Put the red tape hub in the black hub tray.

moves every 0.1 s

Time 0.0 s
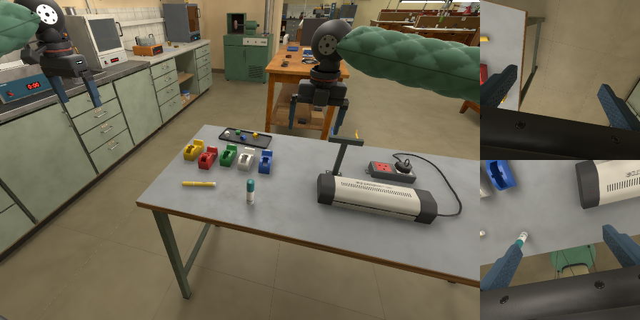C536 R548570383500600500597500474110e651532310 L381558397500600500403500526110e318538293

R501499498 L501498498500500500460
L505500500500504500460
L511503502500509500460
R501498499 L519507505500514500500e508493516
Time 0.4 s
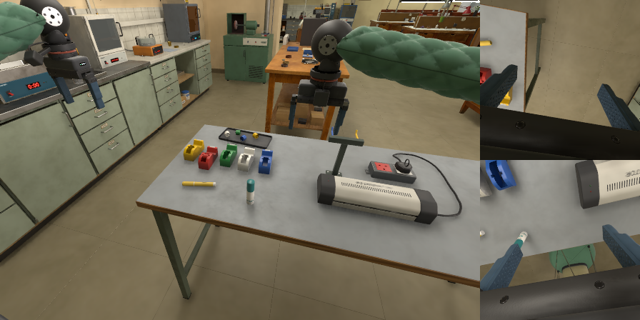C536 R549570383500600500597500474110e651533310 L383559398500600500406500534110e318537294

L527512507500517500500e510490519
L535517510500518500500e513483522
L543519512501519500460e518478528
L547521513501519500460e521476531
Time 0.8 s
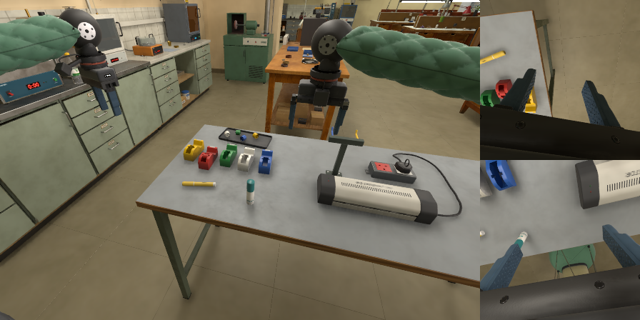C536 R549570383500600500597500474110e651532310 L399567403499600500419500559054e323531302

L546521513500519500468e523477532
L546522513500519499500e526478534
L547523513500518499500
L546522513501518499500
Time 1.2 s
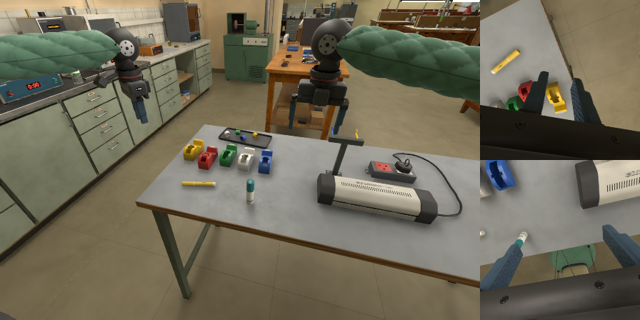C536 R548570382500600500597500474110e650532310 L419577410500600499438500578032e332522314

L546523514501519500500
R500499499 L545523514501519500500e534489538
L546523513500519499500e536488537
L545523513500518499500
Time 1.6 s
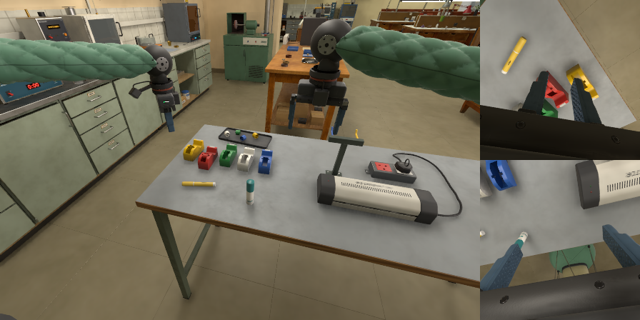C536 R548570382500600500597500474110e650532310 L435587416500600499460500591032e344517329

L544524513501518500500
L545526513501519500500
L544527513501519500500e541504536
L538528511500519499500e538506532
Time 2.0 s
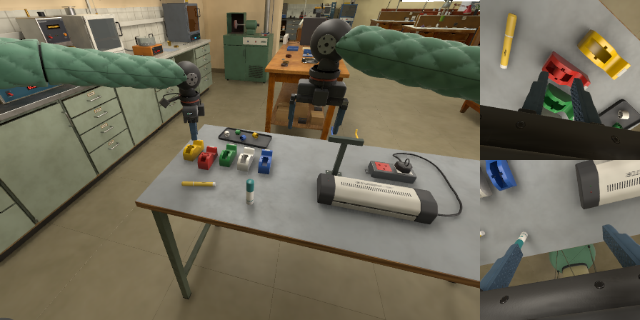C536 R548570382500600500597500474110e650532309 L456600423499600500490500599032e359517343

R501498498 L528528508500518499500e530510526
L517528504501519500500
L507525501501518500500
R500499498 L501522499500516500500
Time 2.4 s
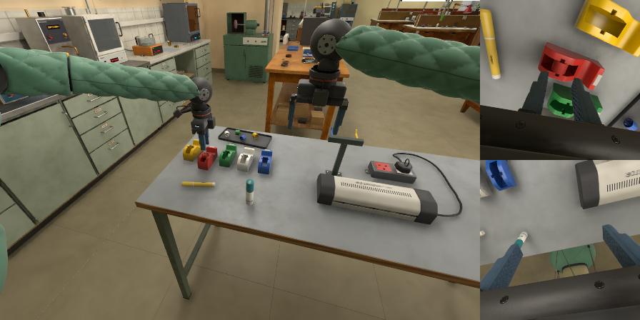C537 R548570382500600500597500474110e650532309 L462613425500600499517501599032e366521349

L500516499501512499500
L500511499501508500500
L500506498500503500500
L501503498
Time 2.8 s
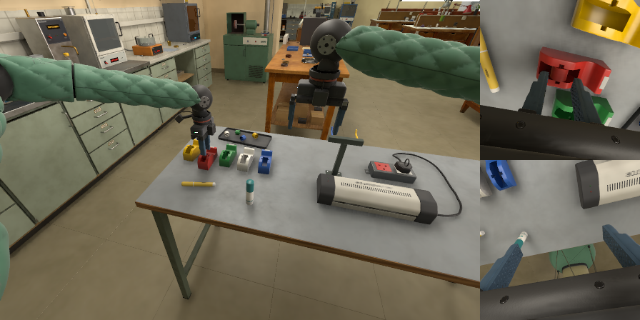C537 R548570382500600500597500474110e650532309 L462618425500600500526500597032e366525350

hold
hold
hold
hold
Le508499505
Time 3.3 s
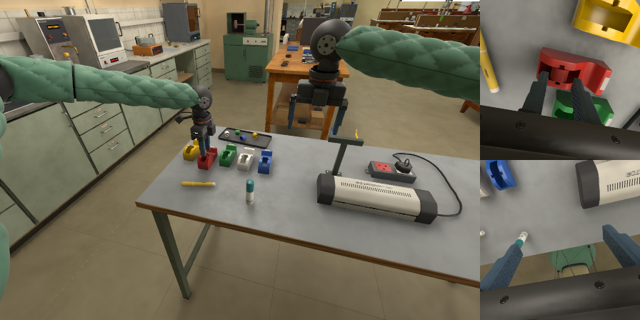C537 R548570382500600500597500474110e650532309 L462618425500600500526500597032e366525350

L501496498
hold
hold
hold
L499499499
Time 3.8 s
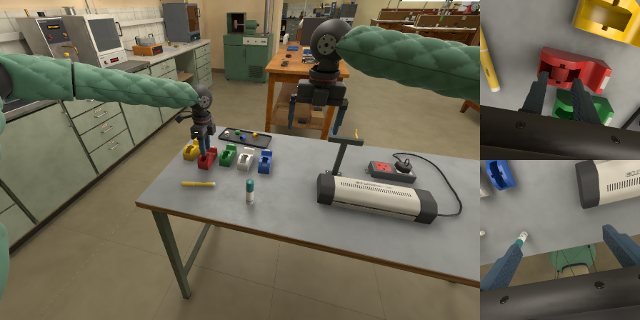C536 R548570382500600500597500474110e650532309 L462617424500600500526500597032e366524350

L498500499
L498501499
L499502499
L500503499
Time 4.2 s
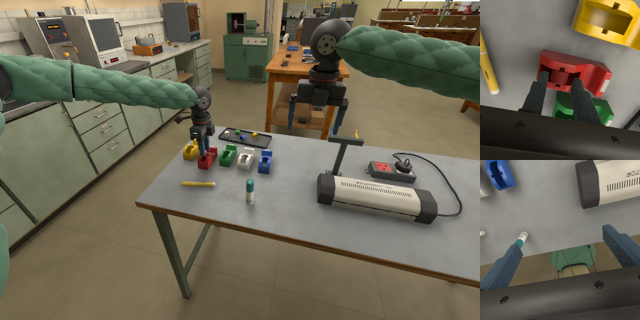C537 R548570382500600500597500474110e650532309 L461618424500600500526500597032e366524350

L501504499
L501504498
L501503498
L500503499
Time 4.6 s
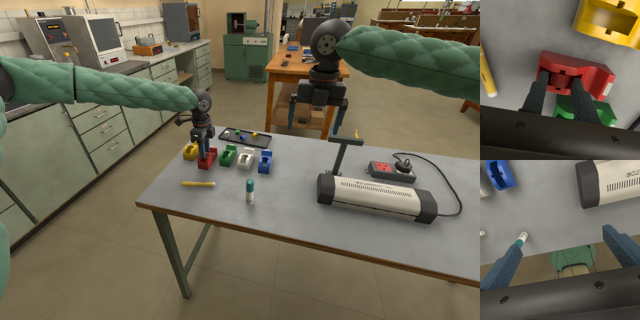C537 R548570382500600500597500474110e650532309 L461621424500600500526500597032e366525351

L500503499
L500503499
L501503499
L501503499
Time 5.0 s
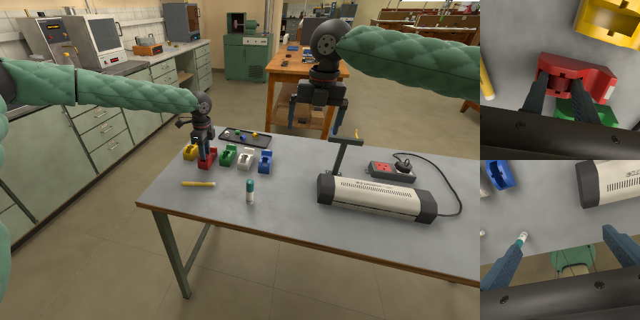C536 R548570382500600500597500474110e650532309 L461623425500600500526500597032e366526351

L501504498
L500503498
hold
hold
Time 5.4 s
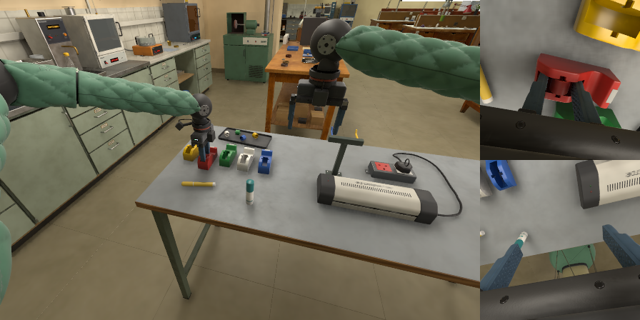C537 R548570382500600500597500474110e650532309 L461625424500600500526500597032e366527351

L501498499500500500488
hold
hold
hold
hold
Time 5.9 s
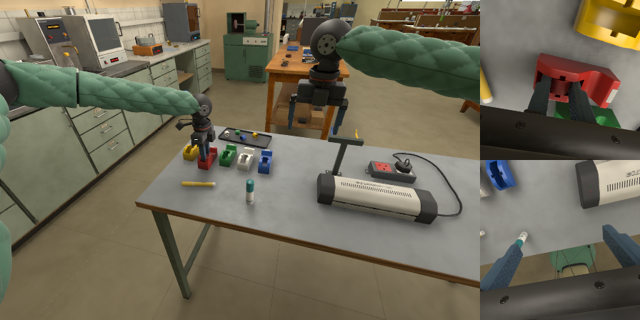C537 R548570382500600500597500474110e650532309 L461625424500600500526500597024e366527351

L500498499501500500495
hold
L500498498500500500500
hold
L501497499
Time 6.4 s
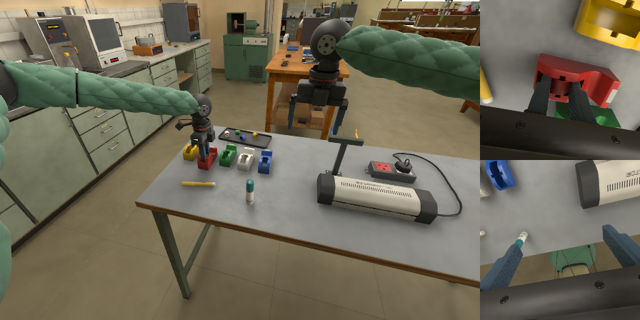C537 R548570382500600500597500474110e650532309 L461625424500600500526500597024e366527351

L501493499
L501486499e508495504
L500477499
L504470501
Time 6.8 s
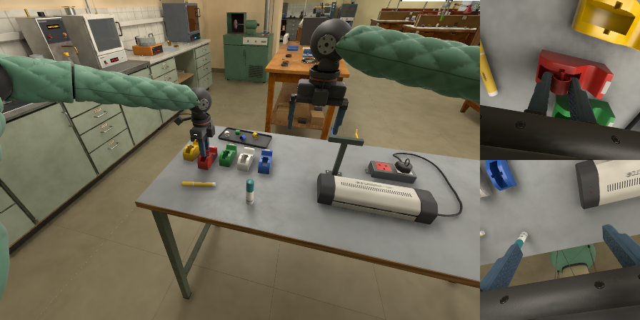C537 R548570382500600500597500474110e650532309 L461620424500600500526500597024e366524350

L513468507
L524470515
L534479522e542492523
R501499499 L542487527e551495527
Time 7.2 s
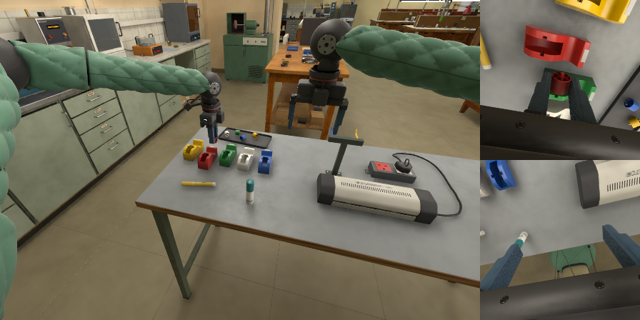C536 R548570382500600500597500474110e650532310 L472608433500600500526500597024e374520355

L545492529e554502528
L544495528e553507526
L543497528e556508525
R500498498 L542498527
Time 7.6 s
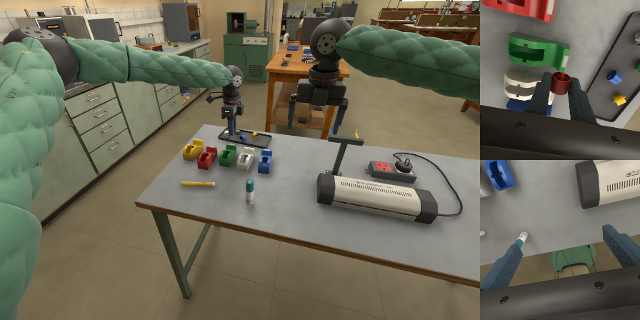C537 R548570382500600500597500474110e649532309 L488607444500600499526501597024e394520364

L544499528
L543502528e561517520
L544506528e564520518
L542510527e563526516
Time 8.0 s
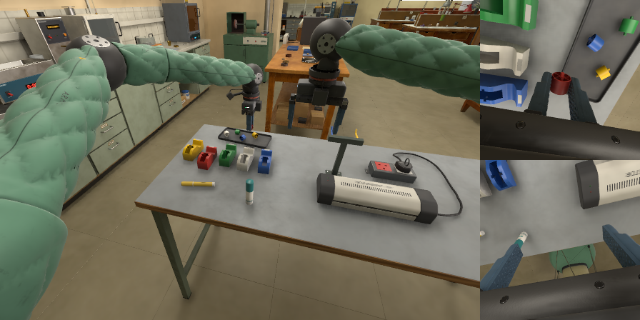C537 R547570382500600500597500474110e649532309 L507608457500600499526501597024e416524371

L539518525e563531514
L534523522e561532511
L522525515
L511523508
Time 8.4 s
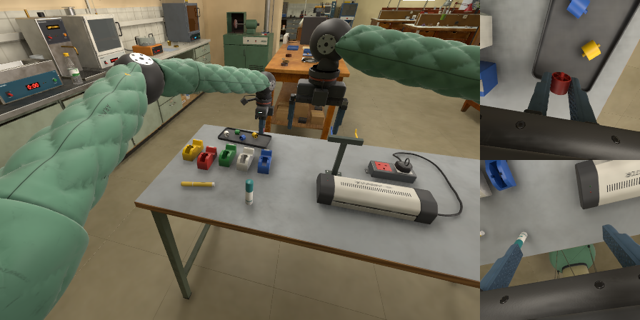C537 R547570382500600500597500474110e648532309 L521619467500600499526501597024e435533375

L503518503
L501510500
L499504499
hold
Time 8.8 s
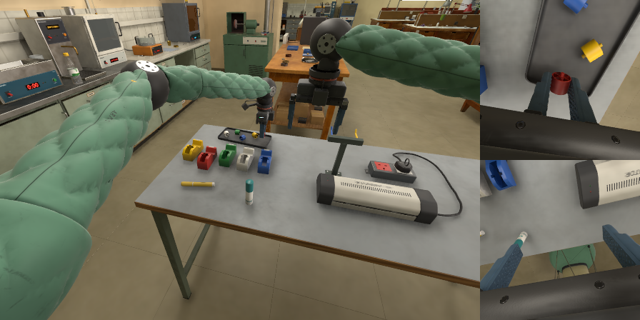C537 R547570382500600500597500474110e649532309 L522624468500600500526500597024e437537376

L499499499
hold
hold
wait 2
L498498499
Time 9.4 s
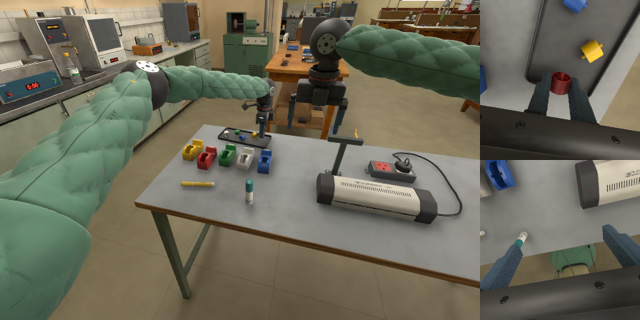C537 R547570382500600500597500474110e649532309 L522624468500600500526500597024e437537376

hold
hold
hold
L499505498
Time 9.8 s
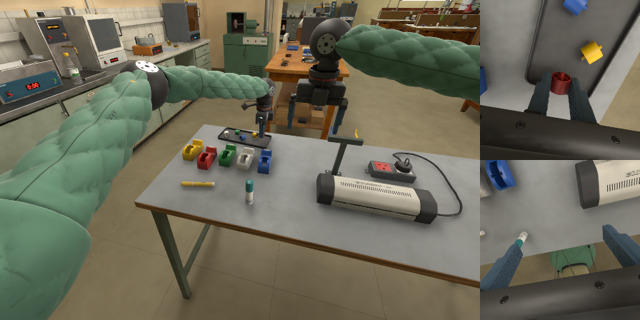C537 R547570382500600500597500474110e649532309 L521624468500600500526500597024e437537376

L499512498
L499514499
L499510499
L499507498
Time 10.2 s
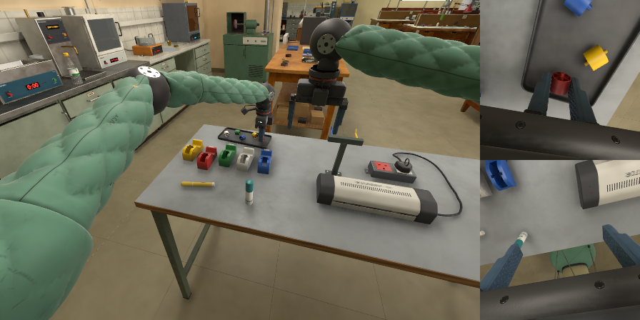C537 R547570382500600500597500474110e649532309 L521629468500600500526500597024e437541376

L500503498
L500500499e517508501
Le517507501
hold
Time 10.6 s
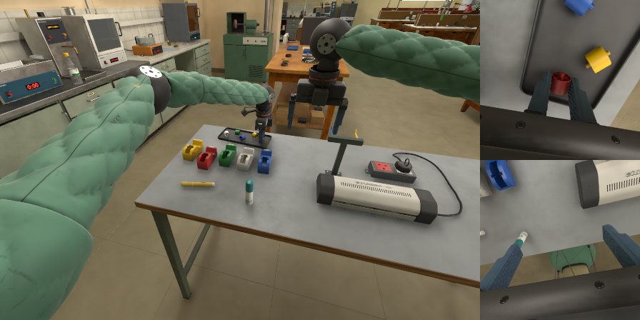C537 R547570382500600500597500474110e649532309 L521631468500600500526500597024e438540376

hold
hold
hold
L499498499500500500510
L499498499500500500509
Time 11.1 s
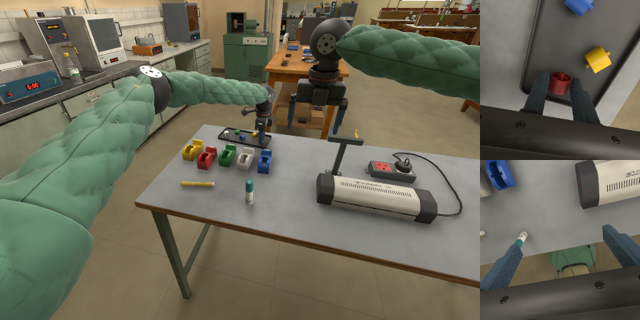C537 R547570382500600500597500474110e649532309 L521631468500600500526500597030e438540376

hold
hold
L500495498
L500488498
L499478499
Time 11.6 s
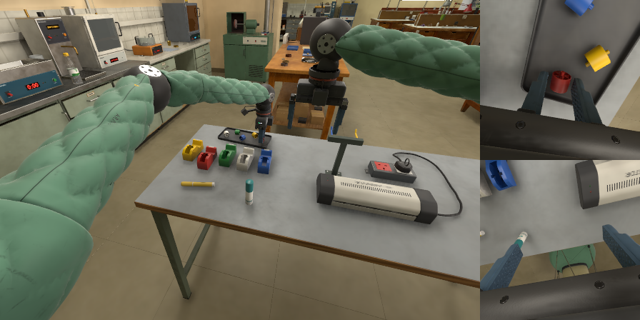C537 R547570382500600500597500474110e649532309 L521629467500600500526500597033e438539376

L499469499
L498461493
L494457483e493481497
L491460478500500500537
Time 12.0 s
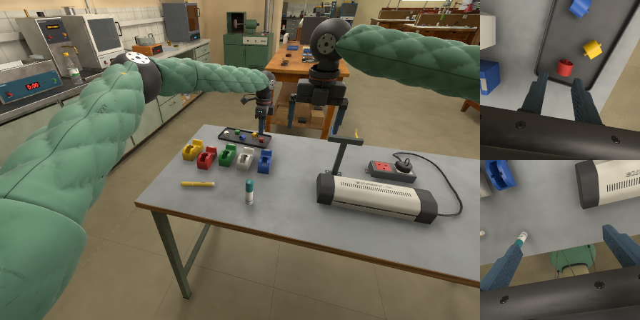C537 R547570382500600500597500474110e649532309 L520614464500600500526500597033e432530375

L492469478
L494482483
L497493493
L499498498
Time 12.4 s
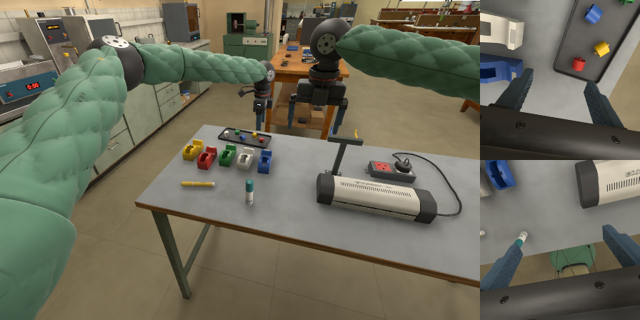C536 R547570382500600500597500474110e649532309 L518606458500600500526500597070e426524373

hold
hold
hold
hold
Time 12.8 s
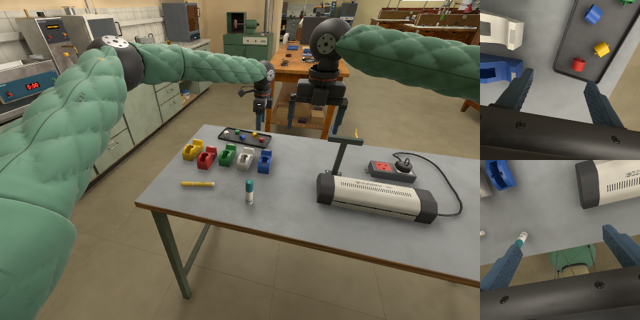C537 R547570382500600500597500474110e649532309 L518606458500600500526500597070e425524373

hold
hold
L500499499
hold
hold
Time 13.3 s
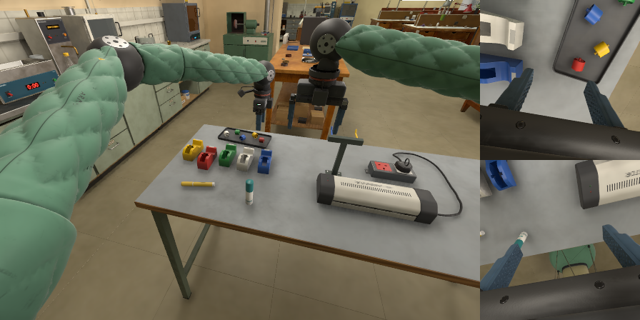C537 R547570382500600500597500474110e649532309 L518606458500600500526500597070e426524373

L501498499
hold
hold
hold
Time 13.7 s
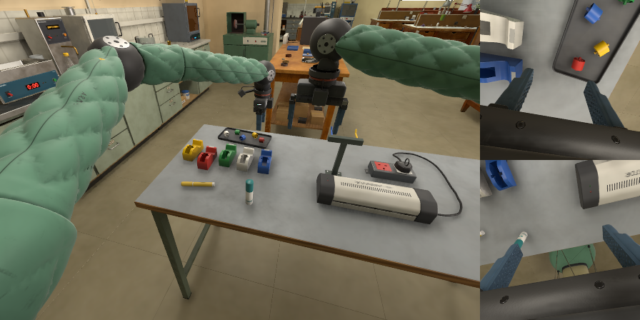C537 R547570382500600500597500474110e649532309 L518606458500600500526500597070e426524373

hold
hold
hold
hold
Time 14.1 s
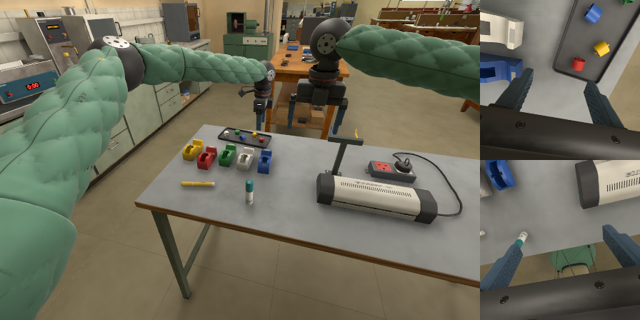C537 R547570382500600500597500474110e649532309 L518606458500600500526500597070e426524373

hold
hold
hold
hold
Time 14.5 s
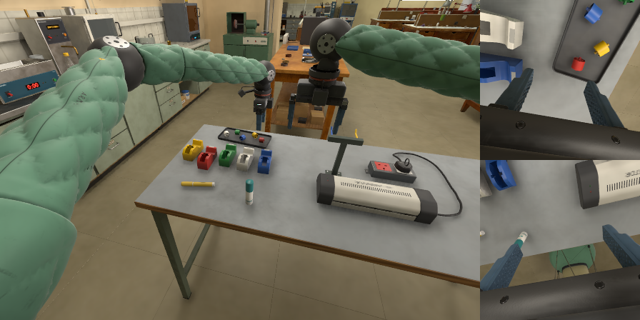C537 R547570382500600500597500474110e649532309 L518606458500600500526500597070e426524373

done
